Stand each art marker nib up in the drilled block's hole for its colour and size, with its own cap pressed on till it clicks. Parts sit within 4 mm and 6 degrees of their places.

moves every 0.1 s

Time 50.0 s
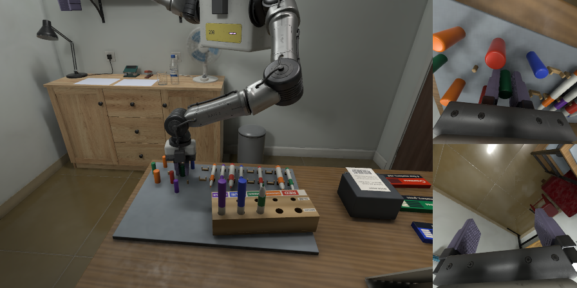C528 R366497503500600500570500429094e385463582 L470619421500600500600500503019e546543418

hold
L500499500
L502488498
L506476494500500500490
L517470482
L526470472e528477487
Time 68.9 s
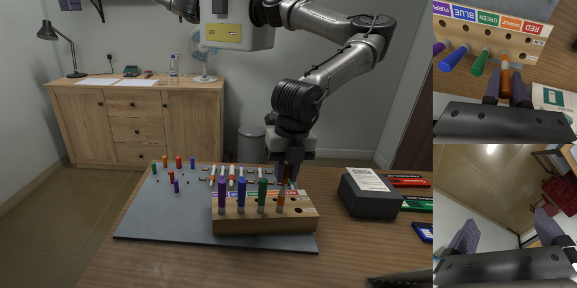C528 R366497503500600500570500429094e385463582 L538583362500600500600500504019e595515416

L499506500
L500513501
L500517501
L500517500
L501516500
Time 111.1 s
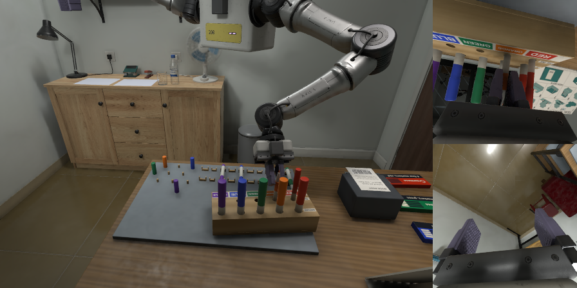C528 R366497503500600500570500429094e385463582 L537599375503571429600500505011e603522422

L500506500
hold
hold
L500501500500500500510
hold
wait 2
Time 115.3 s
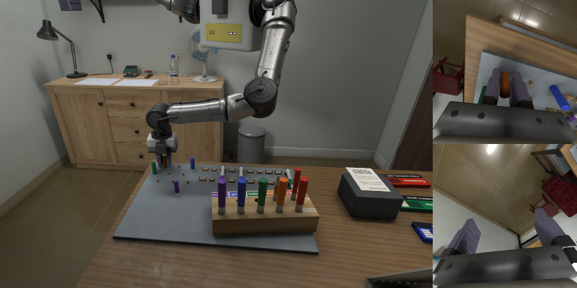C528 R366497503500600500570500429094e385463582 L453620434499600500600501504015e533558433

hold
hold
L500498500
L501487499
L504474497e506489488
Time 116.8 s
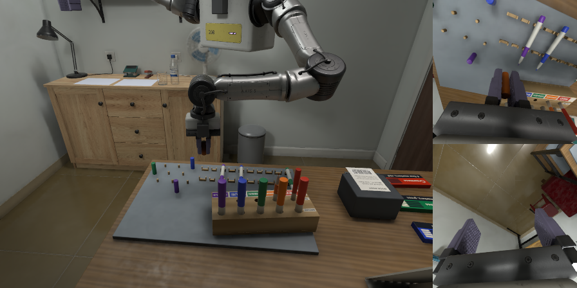C528 R366497503500600500570500429094e385463582 L492590406500600500600500504014e571539417

L544487470
L544487469
L543489469
L543490469
L544490469
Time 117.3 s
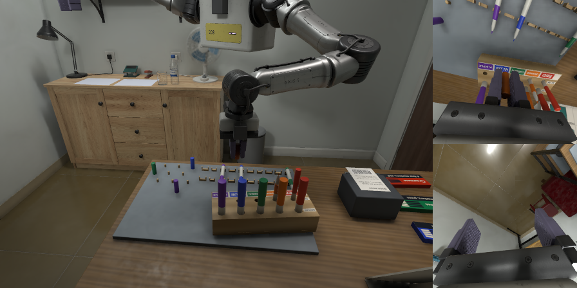C528 R366497503500600500570500429094e385463582 L515584389500600500600500504014e589527417

L544491468
L544493468
L542495470
L533501477
L522506485
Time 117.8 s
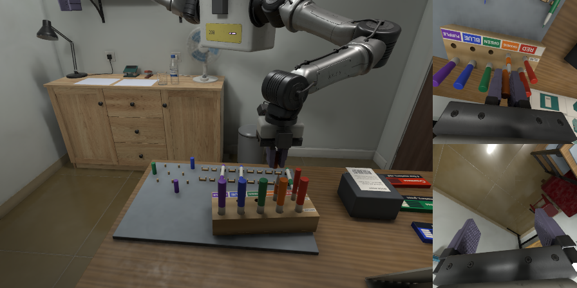C528 R366497503500600500570500429094e385463582 L536582374500600500600500504014e601518420

L510506493
hold
hold
hold
L500504500501499500500
L500508500
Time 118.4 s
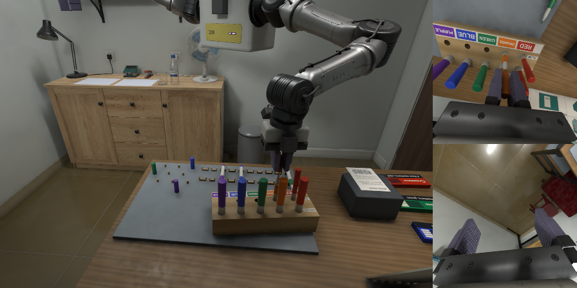C528 R366497503500600500570500429094e385463582 L537584373500600500600500504014e601518420

L499514501
L500517501
L500518501
L500516501
L500514502
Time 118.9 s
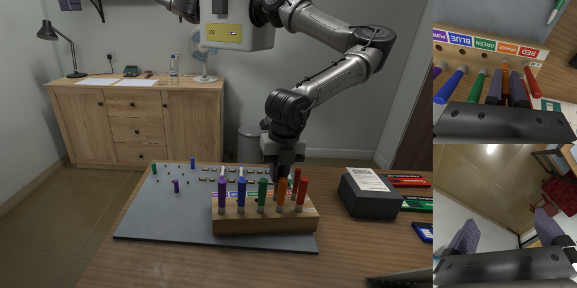C528 R366497503500600500570500429094e385463582 L537592373500600501600500504014e599522420

L501513503
L501513505e499501500
L501516507
L501515507
hold
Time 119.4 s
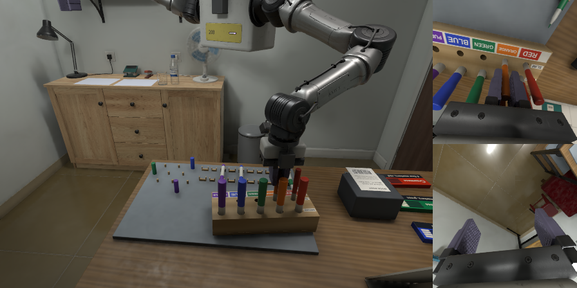C528 R366497503500600500570500429094e385463582 L537594373500600499600500505014e599521420

hold
L500506503
L500501501501501499510
L500499500501500499506
hold
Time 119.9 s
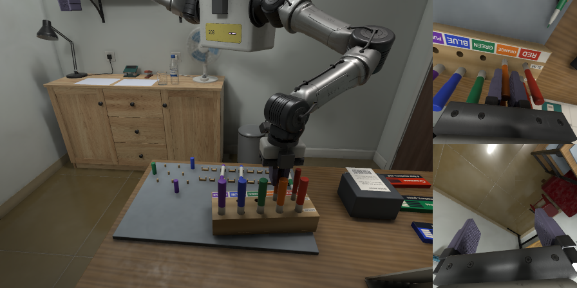C528 R366497503500600500570500429094e385463582 L537594373501600501600499505018e599522420

hold
L500497500500500500506
L499486500
L499473500501501501500
L497460503506501500500
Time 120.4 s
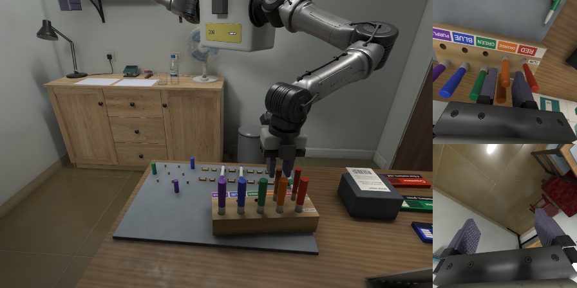C528 R366497503500600500570500429094e385463582 L537586374500600502600500504028e600519420

L493455509511502500500
L481468520515503500500
L470488531518503500490
L465510537519503500500
L467524536518503499500
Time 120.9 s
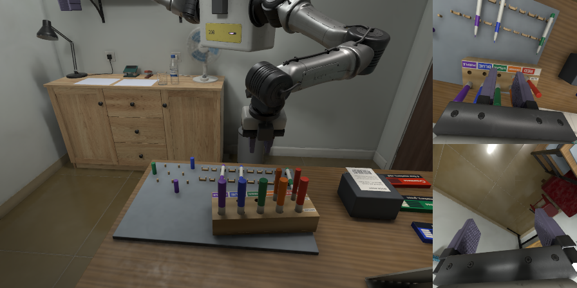C528 R366497503500600500570500429094e385463582 L524578387501595531600499499025e593521417

L469533534518503499500
L470535532518503500500
L472536531518503500500e467528501
L473537530518503500500
L474538528517503500500
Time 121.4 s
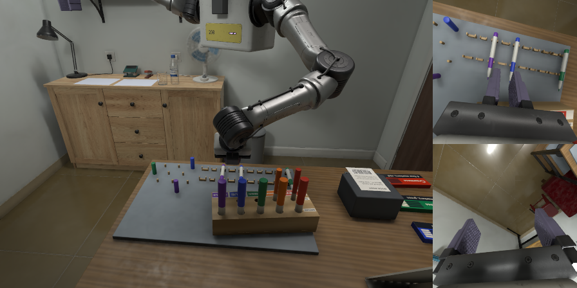C528 R366497503500600500570500429094e385463582 L509597404505579561600499493018e576537417

L477539526516502500500
L483534519510501500500
L490526510505501500500
L496514503
L499505501
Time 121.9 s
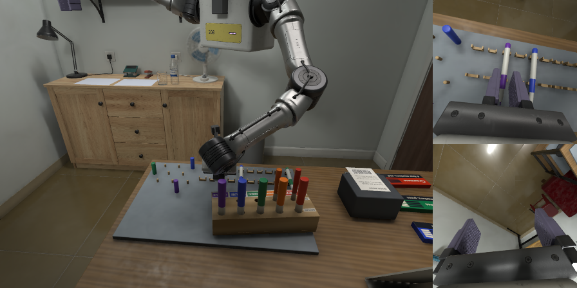C528 R366497503500600500570500429094e385463582 L503610411507570571600500490018e562548421

hold
hold
hold
hold
L500500499
hold
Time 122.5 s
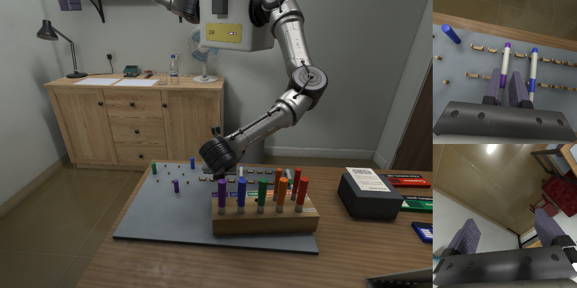C528 R366497503500600500570500429094e385463582 L503611411507570571600500490018e562548421

L500499499
hold
hold
hold
L501507501
L501513501
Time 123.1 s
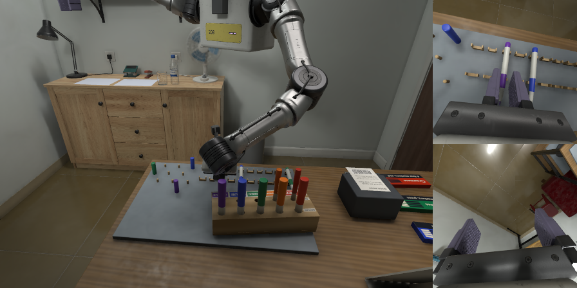C528 R366497503500600500570500429094e385463582 L503611411507571571600500490018e562548422

L500514501
L500511501
L500508500
L500505500499500500491
L500503500
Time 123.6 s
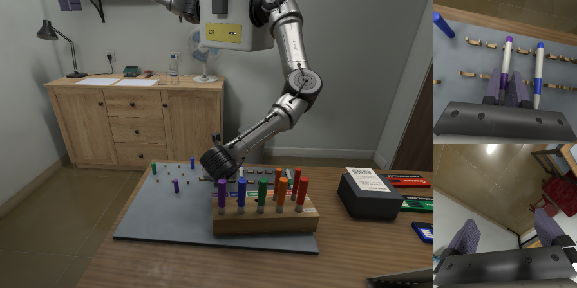C528 R366497503500600500570500429094e385463582 L503617411507571570600500490018e560550423

hold
hold
hold
hold
L499498500
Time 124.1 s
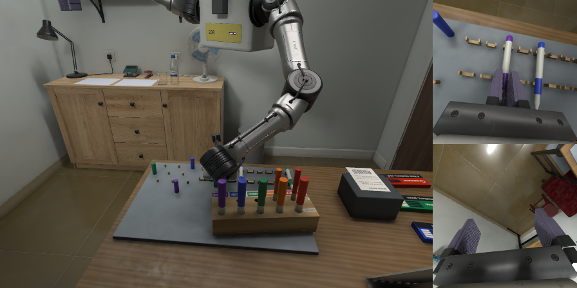C528 R366497503500600500570500429094e385463582 L503617411507571570600500490012e560550423

L499489499498500500497
L500480498494500500500
L501478496488499500500
L501481494483498500500
L499484493481498501500
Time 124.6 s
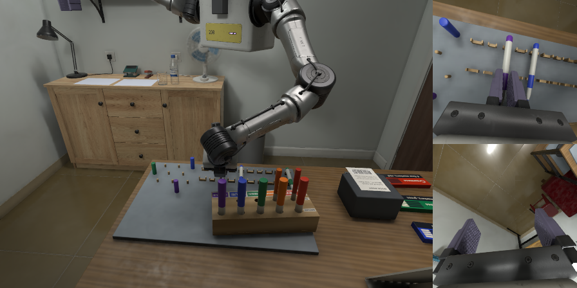C528 R366497503500600500570500429094e385463582 L503608410506582557600499492011e569545420

L499485491480499501500
L499485489480499500500e515483494
L499485487481499500500
L499486486481499500500
L500487485481498501500
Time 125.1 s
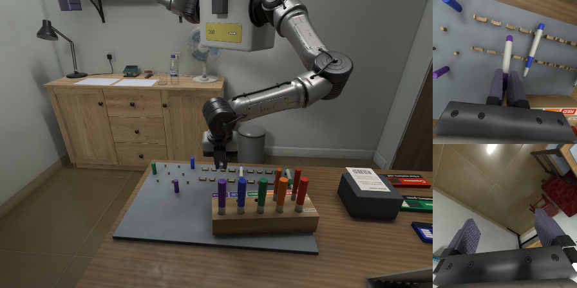C528 R366497503500600500570500429094e385463582 L502601404504597524600497495011e576537418

L500487484481498501500
L500487483481499500500
L499488483480499500500
L499488483480499500500
L499489482480499500500
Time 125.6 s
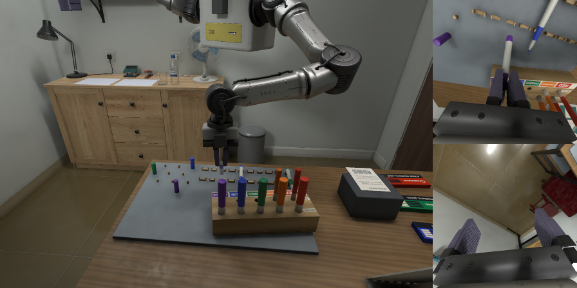C528 R366497503500600500570500429094e385463582 L502594395503599488600497498011e580533417

L499489481480498501500
L499489481481498501500
L500490480481499500500
L499490480480499500500
L499490480480499500500
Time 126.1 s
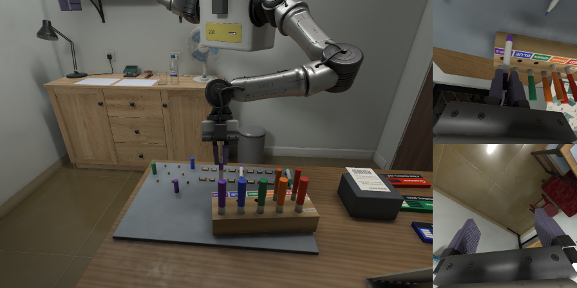C528 R366497503500600500570500429094e385463582 L502588384502588453600498502011e580533416

L499491480481499500500
L500493480481499501500
L500500482485499501500
L500506485491499500500
L499506491
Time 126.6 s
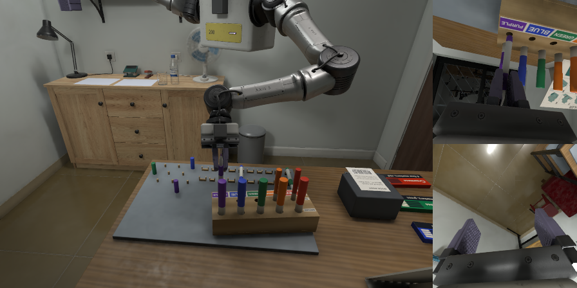C528 R366497503500600500570500429094e385463582 L501586374503571430600500504011e579535417

hold
hold
hold
hold
L500502500
L501505500499501500500
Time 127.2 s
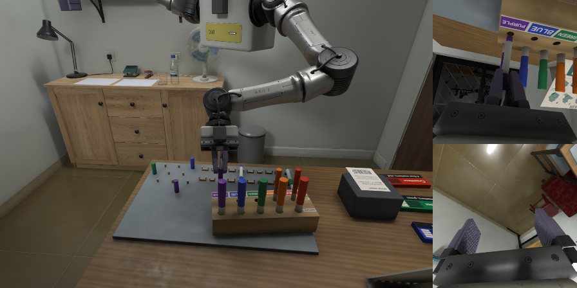C528 R366497503500600500570500429094e385463582 L501587373503571430600500504011e578535417

L500509500
L500514500e497503500
L500521500
L500525500
L500522501
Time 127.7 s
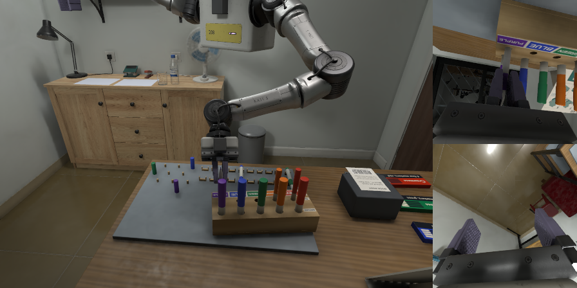C528 R366497503500600500570500429094e385463582 L501596373502570429600500503011e577538418

L500514500
L500506500
L500502500
hold
hold
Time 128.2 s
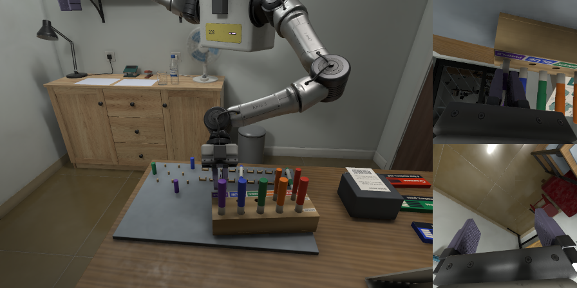C528 R366497503500600500570500429094e385463582 L501600373502570429600500503011e576540419

L500500500500500500510
hold
hold
hold
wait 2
L500499502
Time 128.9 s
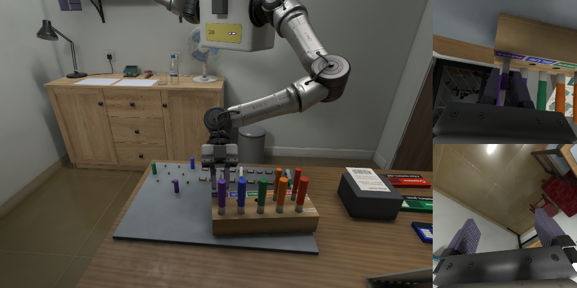C528 R366497503500600500570500429094e385463582 L501600373502570429600500503021e576540419

L499494512502499500500
L496489522504499500500
L488492526510500500500
L480498524516500501507e487500497
L473502520519500501500e480501496
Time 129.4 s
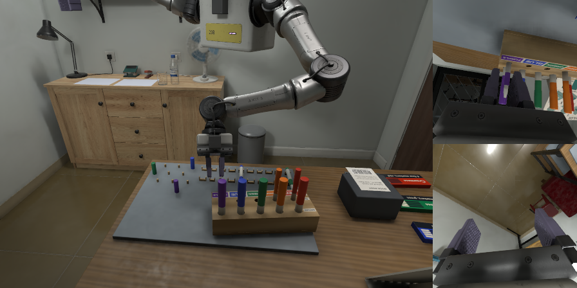C528 R366497503500600500570500429094e385463582 L497597384502580440600500504021e574540418

L471505517520500501500
L470507517520500501500
L470508515519500501500
L470509514519500501500
L471509513519500501500
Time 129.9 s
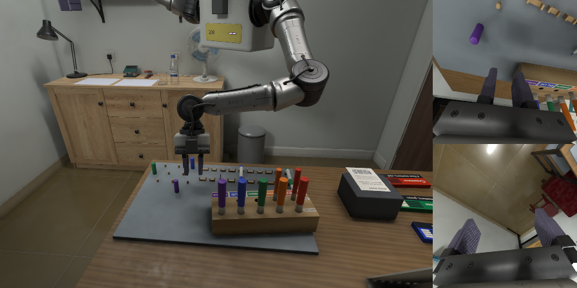C528 R366497503500600500570500429094e385463582 L481601392501596472600500504028e560544418

L472511513519500501500
L473513512518500501500
L478516509514500501500
L485517506508500501500
L493512503
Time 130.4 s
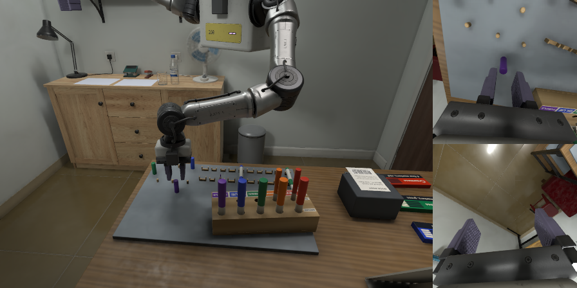C528 R366497503500600500570500429094e385463582 L468608398500600500600500504028e545548422

hold
L500500500500500500500
hold
L500501500
L500509500
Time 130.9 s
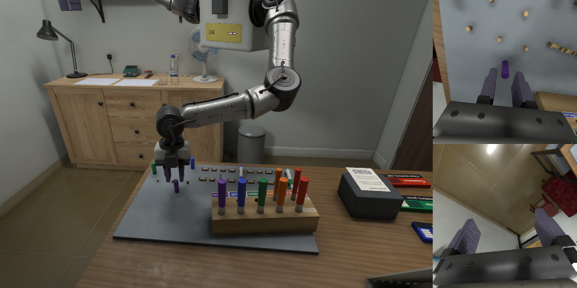C528 R366497503500600500570500429094e385463582 L468610398500600500600500504028e545548422

L501518500
L501521500e495504504
L501520500500500500480
L500513500
L500507501
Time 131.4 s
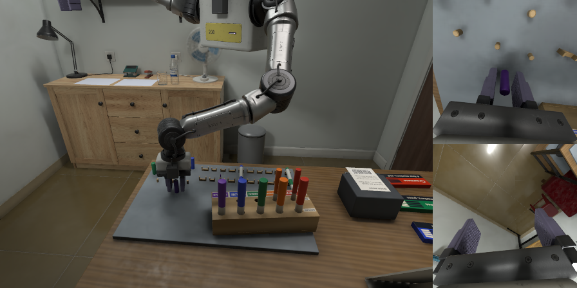C528 R366497503500600500570500429094e385463582 L468619398500600500600500504028e542551424

L500502500
hold
hold
L500498500
L501485499
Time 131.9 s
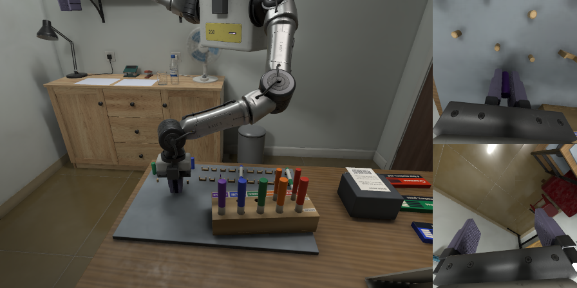C528 R366497503500600500570500429094e385463582 L468619398500600500600500504014e542551425

L503470497
L510458491
L518454485
L526455479
L532460475e530476485
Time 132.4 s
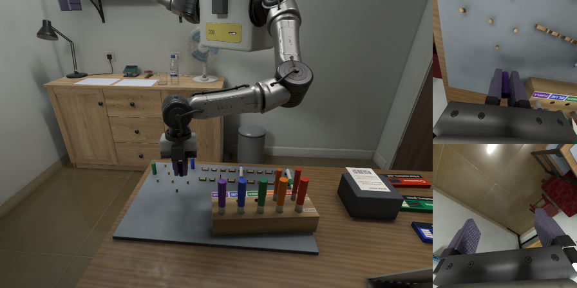C528 R366497503500600500570500429094e385463582 L475598392500600500600500504014e552543418

L536466472
L538469469
L540474468
L539478469
L532490475
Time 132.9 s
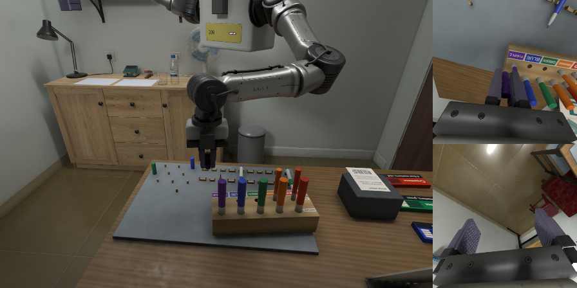C528 R366497503500600500570500429094e385463582 L495583376500600500600500504014e568532413

L521501483
L510505492
hold
hold
hold
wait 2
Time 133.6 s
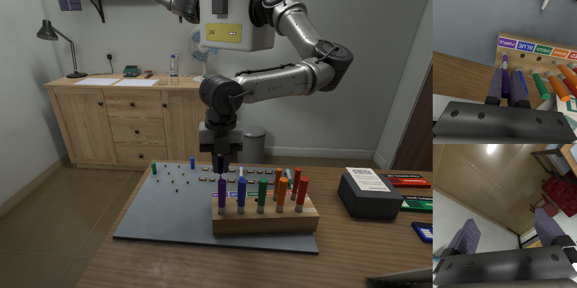C528 R366497503500600500570500429094e385463582 L501583371500600500600500504014e571531413

hold
L500500501
hold
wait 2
L500504500
L500508500
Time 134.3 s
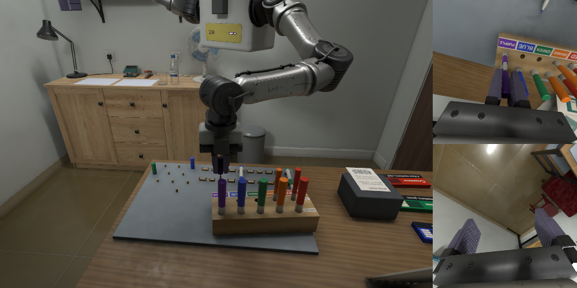C528 R366497503500600500570500429094e385463582 L501584372500600500600500504014e571531413

L500514500
L501517500
L500517500
L500515500
L501515501
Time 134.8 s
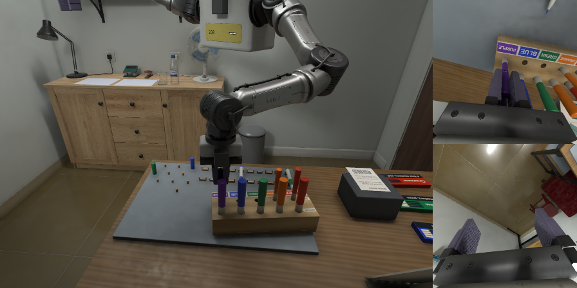C528 R366497503500600500570500429094e385463582 L501593372500600500600500504014e570534415

L502514503
L502513504
L502515505
L502515506
hold
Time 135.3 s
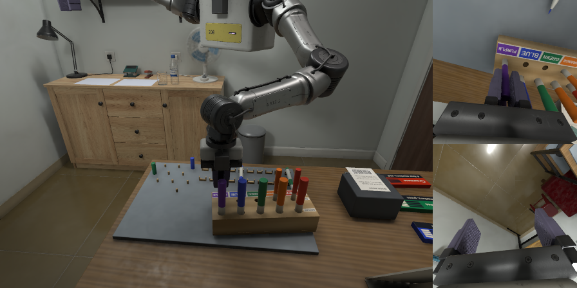C528 R366497503500600500570500429094e385463582 L501594372499600499600501504014e570535415

hold
hold
L501506503
L500501500501501500510
L500499500500501500506
L500499500500500500500
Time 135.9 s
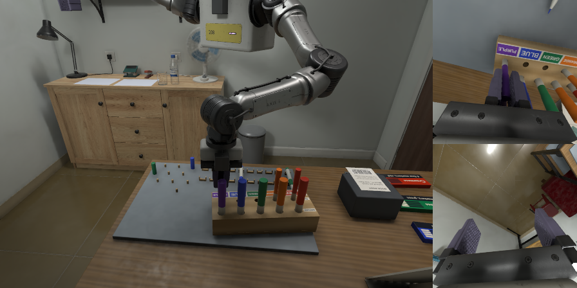C528 R366497503500600500570500429094e385463582 L501594372500600500600500503014e570536415

hold
hold
hold
L500498500500500500509
L500485500
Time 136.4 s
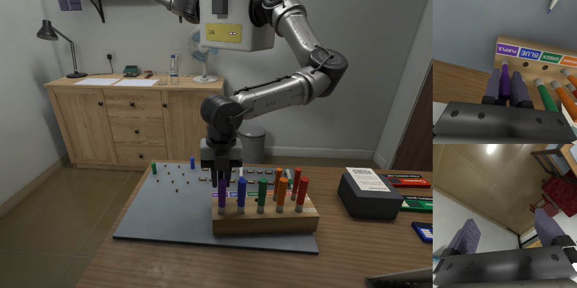C528 R366497503500600500570500429094e385463582 L501594372500600500600500504020e570535415

L500470501501500500500e505486494
L504458508507501500500e508481493
L509457519513503499500
L515473534517503499490
L520496546519503499500
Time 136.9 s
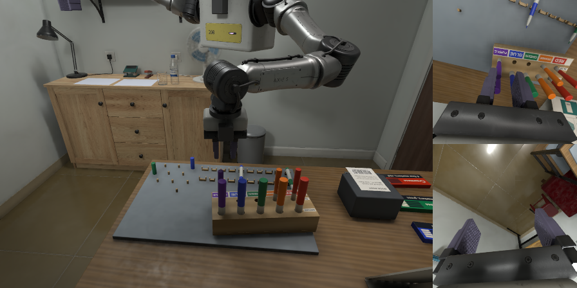C528 R366497503500600500570500429094e385463582 L505576379500599515600499501029e575528413

L522518550520504500500
L521531546520504500500
L518540540520503499500
L515544536519503499500
L513548531519504500500
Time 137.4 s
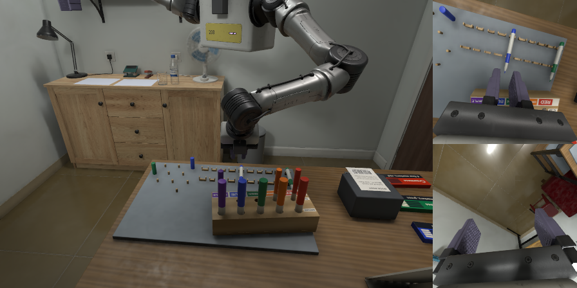C528 R366497503500600500570500429094e385463582 L515592402504587548600499494019e583535418

L511548525518503500500
L507542516512502500500
L504532508506501500500
L502518502
hold
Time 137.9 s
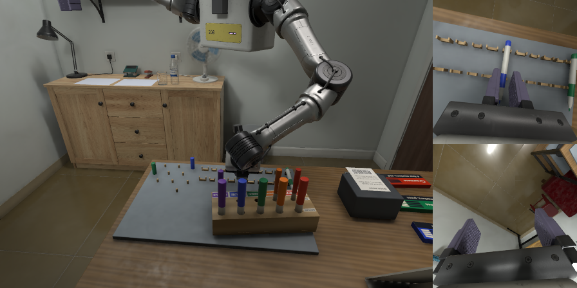C528 R366497503500600500570500429094e385463582 L519611410506576564600500491019e579545422

hold
hold
hold
hold
L499506500500501500500
L499512500
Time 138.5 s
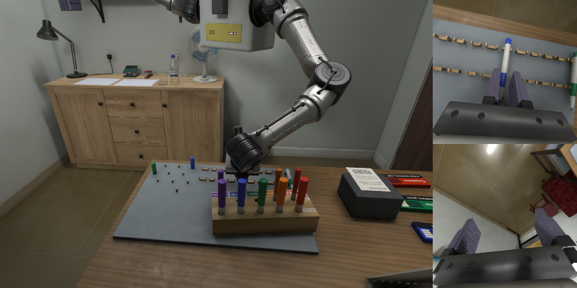C528 R366497503500600500570500429094e385463582 L519613410506577564599500490019e578545423

L499513501
L500510500
L501507500
L500505500500500500491
L500503500
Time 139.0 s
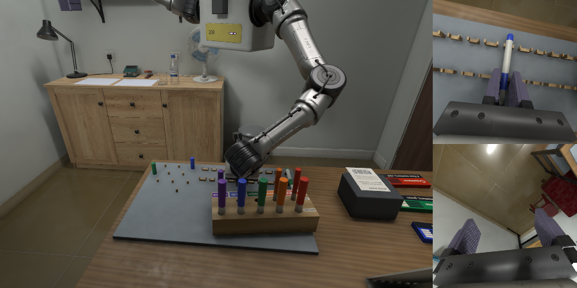C528 R366497503500600500570500429094e385463582 L519617410506576564599500490019e576547424

L499502500
L500501499
hold
L500500500500500500497
L500498500499500500500
L500489499497500500500e507490495
